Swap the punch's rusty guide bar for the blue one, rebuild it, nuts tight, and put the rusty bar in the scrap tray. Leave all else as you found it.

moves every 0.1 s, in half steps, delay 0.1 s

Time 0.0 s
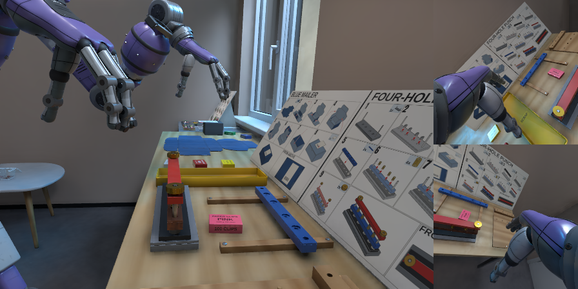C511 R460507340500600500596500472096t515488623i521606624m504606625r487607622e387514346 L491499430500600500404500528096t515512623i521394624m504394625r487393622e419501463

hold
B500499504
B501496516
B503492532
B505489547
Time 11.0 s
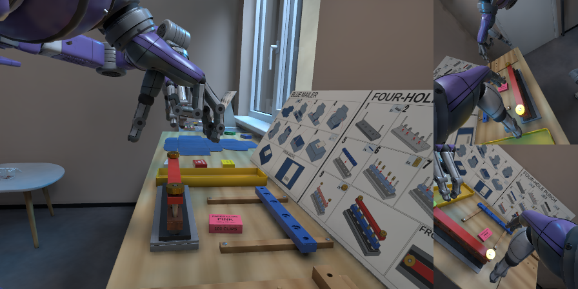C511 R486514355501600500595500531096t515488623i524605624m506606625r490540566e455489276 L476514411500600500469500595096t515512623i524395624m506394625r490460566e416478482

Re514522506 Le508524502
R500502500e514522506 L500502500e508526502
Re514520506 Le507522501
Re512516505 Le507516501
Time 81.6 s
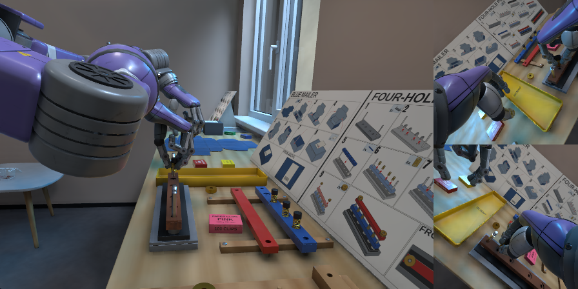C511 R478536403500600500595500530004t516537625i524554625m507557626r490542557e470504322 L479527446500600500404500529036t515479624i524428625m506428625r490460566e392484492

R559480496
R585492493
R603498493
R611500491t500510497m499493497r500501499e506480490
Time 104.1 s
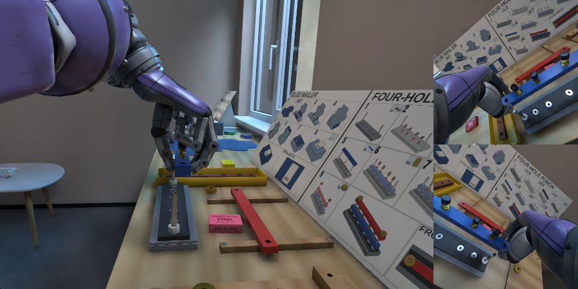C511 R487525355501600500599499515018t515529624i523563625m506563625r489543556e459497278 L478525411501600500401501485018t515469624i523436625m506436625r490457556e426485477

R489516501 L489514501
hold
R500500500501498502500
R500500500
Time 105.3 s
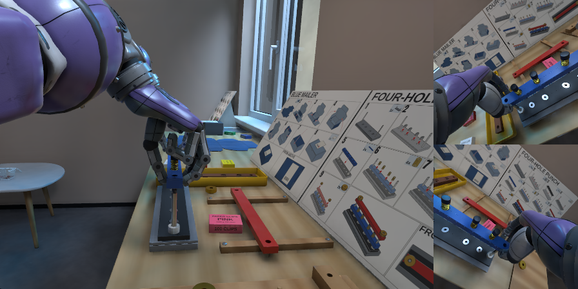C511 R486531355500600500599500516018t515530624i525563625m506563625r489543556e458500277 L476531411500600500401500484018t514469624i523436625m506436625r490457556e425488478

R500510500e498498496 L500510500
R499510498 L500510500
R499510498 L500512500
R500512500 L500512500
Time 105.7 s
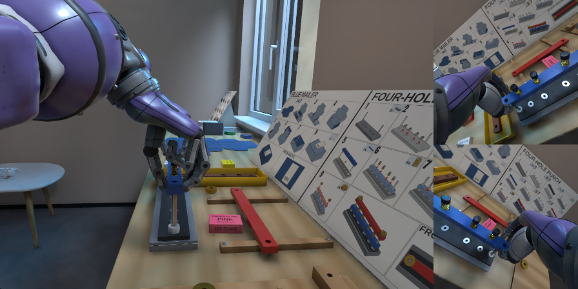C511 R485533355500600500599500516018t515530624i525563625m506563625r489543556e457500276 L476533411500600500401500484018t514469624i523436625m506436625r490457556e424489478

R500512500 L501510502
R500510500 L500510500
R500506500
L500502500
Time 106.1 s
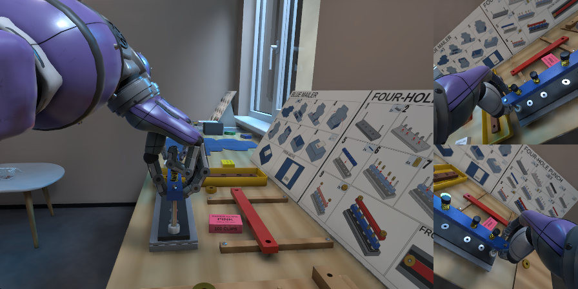C511 R486535355500600500599500516018t515530624i525563625m506563625r489543556e457501276 L476535411500600500401500484018t514469624i523436625m506436625r490457556e424490478

hold
hold
R500512500 L498512501
R500528500 L498528501
R500542500 L500542500
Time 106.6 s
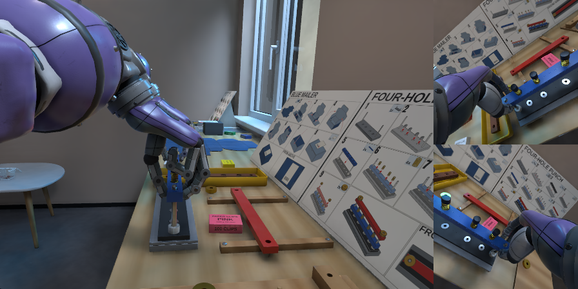C511 R486536355500600500599500516018t515529624i525563625m506563625r489543556e456502276 L476536411500600500401500484018t514469624i523436625m506436625r490457556e424491478

R499546498 L501546502
R499538498 L500538500e497512499
R500526500 L500526500
R500514500 L500514500
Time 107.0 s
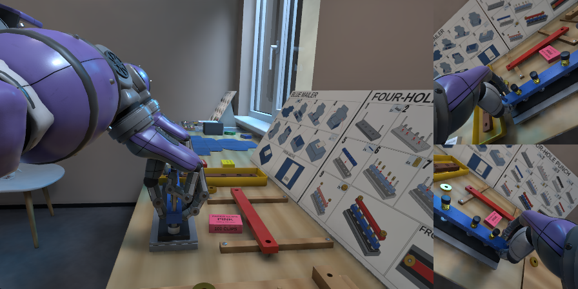C511 R486545355500600500599500516018t515529624i525563625m506563625r489543556e454506276 L476545411500600500401500484018t514469624i523436625m506436625r490457556e423495478

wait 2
R499500498t501520493i497489497m500491497 Lt501480493i499510496m500511495
Rt500507498i499496499m500497499 Lt500493498i500504499m500504499
Rt500499500i500501500m500501500 Lt500501500i500499500m500499500
R500502500t500499500 Lt500501500i500499500
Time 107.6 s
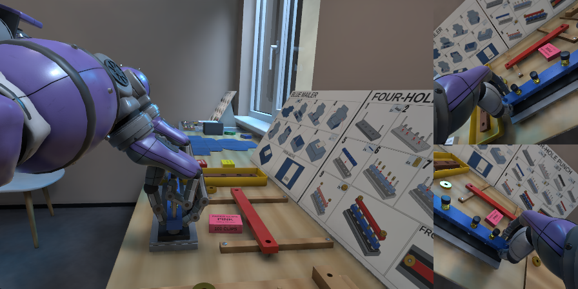C511 R486547355500600501599500516019t515529624i524563626m507563625r489543556e454507275 L476547411500600500401500484019t514470624i523436625m506436625r490457556e423496478

Rt500499500i500502500m500502500 Lt500501500i500498500m500498500
Rt500498500i500502500m500502500 Lt500502500i500498500m500498500
Rt500495500i500507500m500506500r500499502 Lt500506500i500494500m500494500r500501502
Rt500494500i500507500m500506500r500499505 Lt500507500r500501505
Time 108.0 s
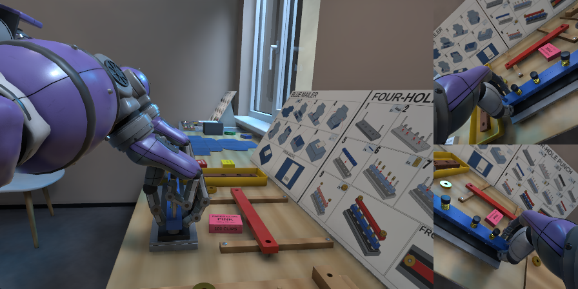C511 R486547355500600500599500516027t515525624i525567626m507567625r489543556e454507275 L476547411500600500401500484027t514474624i523432625m506432626r490457556e423496478

Rt500496500r501497506 Lr500503506
Ri499502500r501498506 Li500499500r500502506
R500496500m500501500r501499505 L500498500r500501505
R500482500 L500484500t501500500r500500504
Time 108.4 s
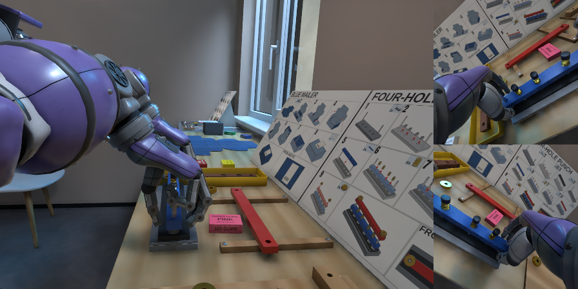C511 R486547355500600500599500516035t515521624i524572626m507571625r490540563e454507275 L476547411500600500401500484036t514479624i524428625m506428626r490460563e423496478

R500462500r500500502e511478503 L500464500
R500432500e519464506 L500432500
R504410500e523458508 L504410500
R520420499e520462512 L521420498
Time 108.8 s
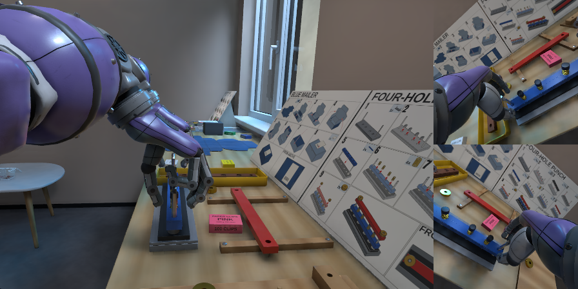C511 R486537355500600501599500516036t515521624i524572626m507572625r490540566e456503276 L476537411500600500401500484036t515479624i524428625m506428626r490460566e424492478

R540444494e514470509 L543444495
R573472488500502500500e508480502 L576472489
R599490486e507488505 L602490486500502500500
R611500483500502500500e509490509 L614500484
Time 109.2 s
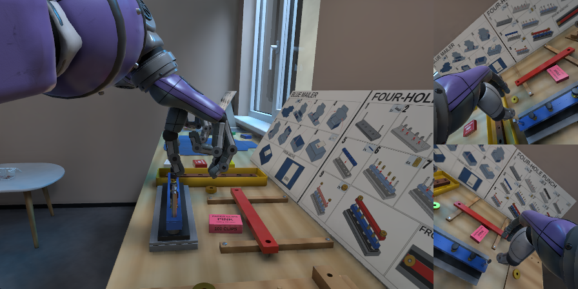C511 R500527354500600500599500516036t515521624i524572626m507572625r490540566e459496277 L491527409500600500401500484036t515479624i524428625m506428626r490460566e432486473

R611504483 L614504484500502500500
R591526488499502498500 L595524487499502498500
R571550489 L574548490
R545574494 L547572495e513530477
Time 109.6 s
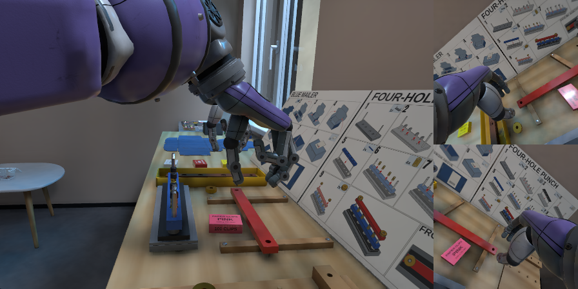C511 R519531351499600500599501514036t515521624i524572626m507572625r490540566e461497281 L511531407499600500401499486036t515479624i524428625m506428626r490460566e440488463

R523584497 L523584497
R506566499 L506568499
R500544500 L500546500
R500518500 L500520500
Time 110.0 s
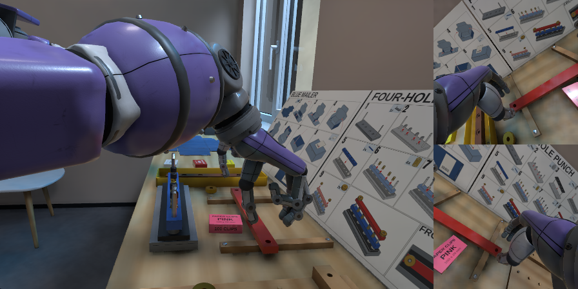C511 R522545351500600500599500514036t515521624i524572626m507572625r490540566e460503282 L514545407500600500401500486036t515479624i524428625m506428626r490460566e441494461

hold
R500500500
hold
R500502500
R500510500 L501510502
R500520500 L500520500
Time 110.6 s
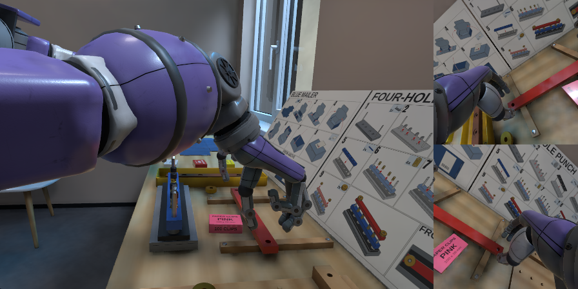C511 R522546351500600500599500514036t515521624i524572626m507572625r490540566e460503282 L514546407500600500401500486036t515479624i524428625m506428626r490460566e440495461

R500528500 L500528500
R500532500 L500532500
R500528500 L500528500
R500520500 L499520498500502500500
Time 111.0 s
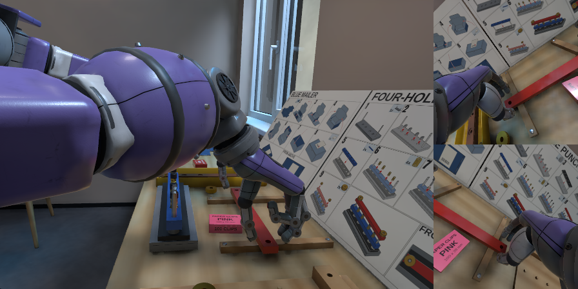C511 R522551351500600500599500514036t515521624i524572626m507572625r490540566e459506282 L515551407500600500401500486036t515479624i524428625m506428626r490460566e440497461

R499510498 L500510500
R499504498
hold
Rt500502500i500497500m500497500 Lt500497500i500502500m501503500
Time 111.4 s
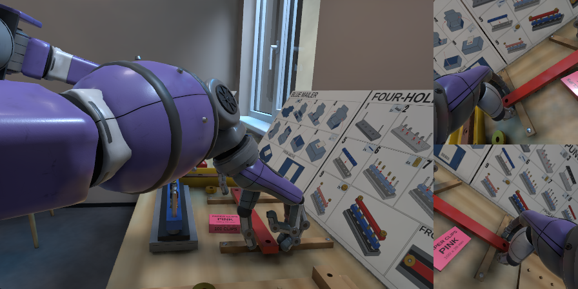C511 R522553351500600500599500514036t515521624i524572626m507572625r490540566e458507282 L514554407500600500401500486036t515479624i524428625m506428626r490460566e440499460

Rt500508500i500491500m500492500 Lt500491500i500508500m501509500
Rt500511500i500487500m500488500 Lt500488500i500512500m500512500
Rt500510501i500494500m500495500 Lt500497499i500501500m500502499
Rt500499500i500497499 Lt501489496i499504498m499505497r500500498
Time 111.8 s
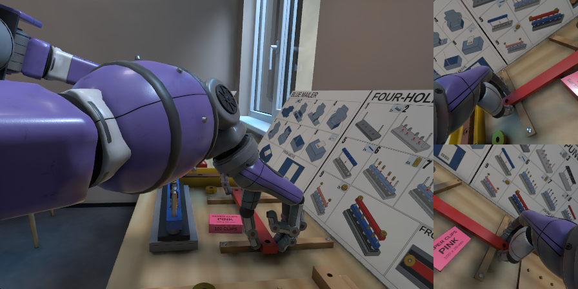C511 R522553351500600500599500514021t515528624i524564626m507564626r490540566e458507282 L514553407500600500401500486021t515472625i524436626m506436626r490460566e440499460

Rt501509497i499494498m499495498r500500499 Lt502478492i499508497m499509495r500500497
Rt502519492i498489496m499490495r500500497 Lt503474490i498513496m499513495
Rt503528489i498486495m499487494 Lr500500497
Rt503526490i498486495r500500497 Li498513496m500514495r500500497
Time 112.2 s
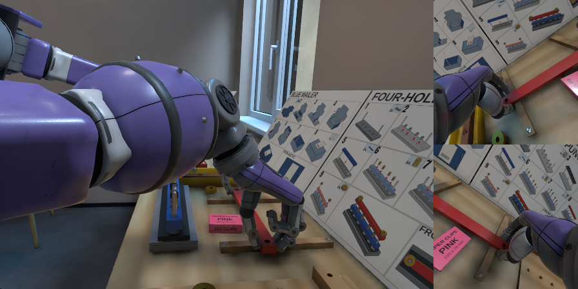C511 R522554351500600500599500514018t515529624i524563625m506563625r490540563e458507282 L514554407500600500401500486018t515469623i523435625m506435625r490460563e440499460

Rt503526490i498485495m499487494r500500497 L500498500
R500498500 Lt502476491r500499497
R500496500r500500497 L500494500
R500492500e504490498 L500490500
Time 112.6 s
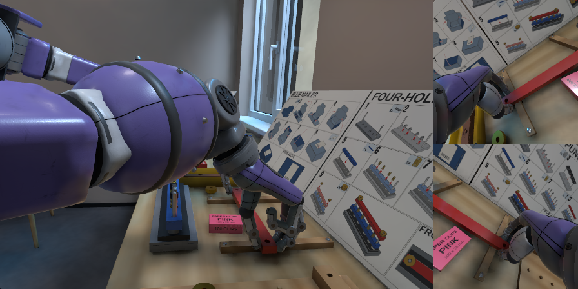C511 R522553351500600500599500514018t515530624i524563625m506563625r490540560e458507282 L514553407500600500401500486018t515469623i523436625m507436625r490459559e440499460

R500482500t502526490m500487495r500501497 L500484500m499513494r500499498
R500472500 L500474500e504480503
R501448502 L500450500
R500428500r500501499 L498428501r500499499
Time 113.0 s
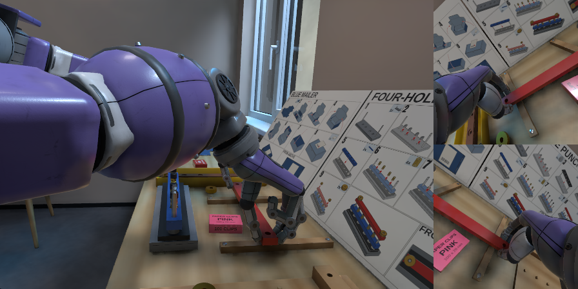C511 R522549351500600500599500514018t515530624i524563625m507563625r490541557e459505282 L514549407500600500401500486018t515469623i523436625m506436625r490458557e440497461

R494408501 L494408501
R486406503 L485406501
R471418504m499487494r499501499e508464494 L471418504e495458516
R454444507e501474488 L452444508501498502500e485468524
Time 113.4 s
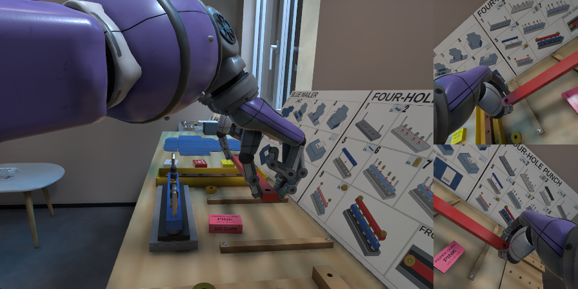C511 R520531351501600500599499514018t515530624i524563625m507563625r490542556e461498281 L512531407500600500401500486018t515469623i523436625m506436625r490457556e440489463

R430470510e494488485 L430470508e473484535
R415490511e490500485 L413492511e464496542
R405500513e490504485 L401500514e457500543
R404502515501498502500 L401502514500498500500e456500541
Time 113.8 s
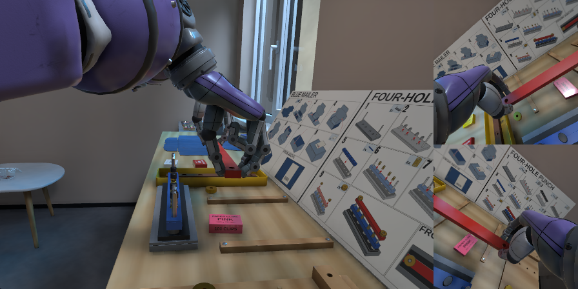C511 R502525353501600500599499514018t515530624i524563625m507563625r489543556e460495278 L494525409500600500401500486018t515469623i523436625m506436625r490457556e433485472

R407506513 L405506513
R422508510 L419510509
R449514507 L446516506
R473520505 L472520503
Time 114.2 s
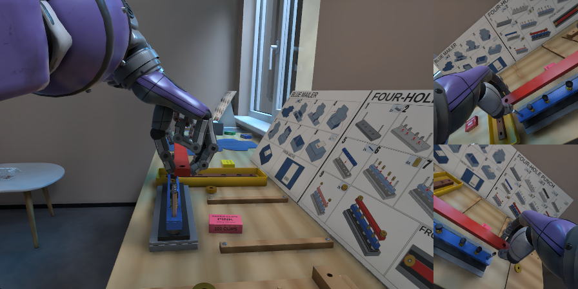C511 R487526355501600500599499515018t515529624i524563625m507563625r489543556e459497277 L478526411501600500401501485018t515469623i523436625m506436625r490457556e426485477

L492514502
R498504501
hold
hold
R500502500 L500502500
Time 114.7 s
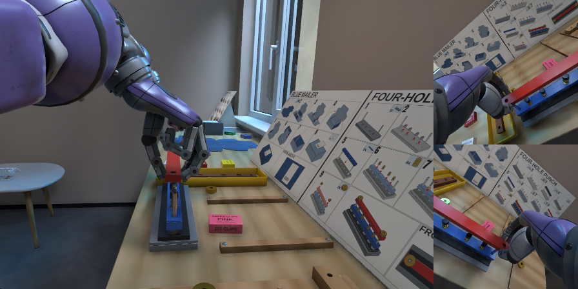C511 R485528355500600500599500515018t515529624i524563625m507563625r489543556e458498277 L476528411500600500401500485018t515469623i523436625m506436625r490457556e425487478

R503506501498498501500 L500506500500498500500
R504510500 L500510500
R502512499 L500512500
R499512498 L500512500
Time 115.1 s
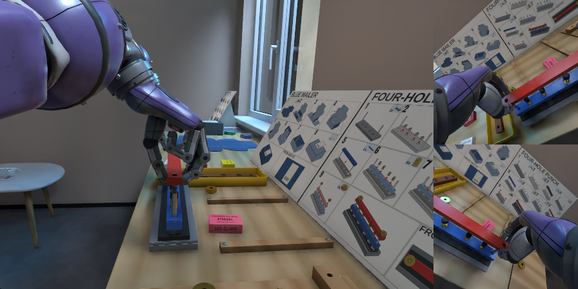C511 R486530355500600499599500516018t515529624i524563625m507563625r489543556e458499277 L476530411500600500401500484018t515469623i523436625m506436625r490457556e425488478

R500510500 L500512500
R500510500 L500512500
R500510500 L500512500
R500510500 L500510500
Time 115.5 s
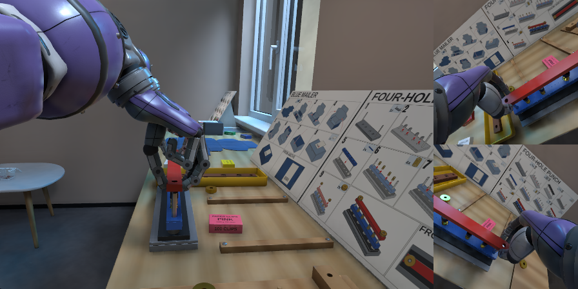C511 R485532355500600499599500516018t515529624i524563625m507563625r489543556e458500277 L476533411500600500401500484018t515469623i523436625m506436625r490457556e424489478

R500512500 L500510500
R500512500 L500512500
R500512500 L500512500
R500510500 L500510500
